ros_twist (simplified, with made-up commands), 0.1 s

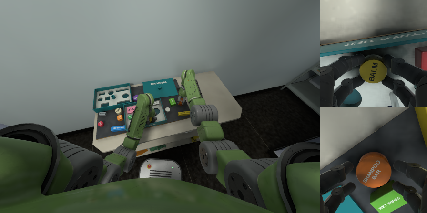R 630 -138 60, 0 0 -100, -97 25 0, 59, tips 18 -38 147, 18 38 146, -18 38 146, -18 -38 146. L 435 109 50, 1 0 -100, -13 99 0, 25, tips 19 20 147, 18 -21 147, -18 -22 146, -18 21 146. Base. Camera 102 5 788, 52 4 -85, 7 -100 0

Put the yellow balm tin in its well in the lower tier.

right_twist: {linear: {x: 0.001, y: 0.000, z: -0.045}, angular: {x: 0.00, y: 0.00, z: 0.00}}
right_gripper: {position: 0.053}
right_thumb: {thumb_x: 0.000, thumb_y: 0.026, thumb_z: 0.000}
right_index: {index_x: 0.000, index_y: -0.027, index_z: 0.000}
right_middle: {middle_x: 0.000, middle_y: -0.027, middle_z: 0.000}
right_ring: {ring_x: 0.000, ring_y: 0.027, ring_z: 0.000}
left_twist: {linear: {x: 0.000, y: 0.000, z: 0.052}, angular: {x: 0.00, y: 0.00, z: 0.00}}
left_gripper: {position: 0.034}
left_thumb: {thumb_x: -0.005, thumb_y: 0.026, thumb_z: 0.000}
left_index: {index_x: 0.000, index_y: -0.019, index_z: 0.000}
left_middle: {middle_x: 0.000, middle_y: -0.021, middle_z: 0.000}
left_ring: {ring_x: 0.000, ring_y: 0.021, ring_z: 0.000}
cmd_vel: {linear: {x: 0.000, y: 0.000}, angular: {z: 0.00}}
